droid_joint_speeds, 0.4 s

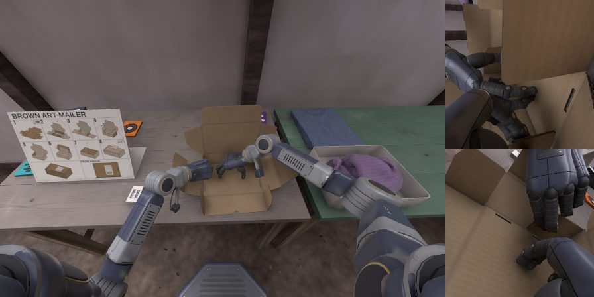R joints 34 60 -87 76 88 -59 -50, 490 -40 16, 1 2 -100, 11 99 2, 85, tips 14 -3 124, 24 96 125, 6 97 125, -10 40 66, -21 39 60. L joints 68 16 -85 105 39 -52 -87, 504 82 50, 75 4 -66, -6 100 0, 0, tips 12 -39 123, 22 -51 125, 6 -51 123, -10 -43 56, -22 -41 51. Torso joints 563. Base. Head 0 48. Camera 106 0 623, 67 0 -74, 0 -100 0

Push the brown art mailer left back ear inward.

[0.00, 0.00, 0.00, 0.00, 0.00, 0.00, 0.00, 0.26, 0.003, 0.001, 0.000, 0.000, 0.000, 0.000, 0.001, -0.003, -0.001, 0.000, 0.000, 0.000, 0.000, 0.000, 0.000, -0.90, 0.83, 0.66, -0.38, 0.54, -0.40, 0.68, 1.00, 0.000, 0.000, 0.000, 0.000, 0.000, 0.000, 0.000, 0.000, 0.000, 0.000, 0.000, 0.000, 0.000, 0.000, 0.000, 0.000, 0.000, 0.000, 0.000, 0.00, 0.00]
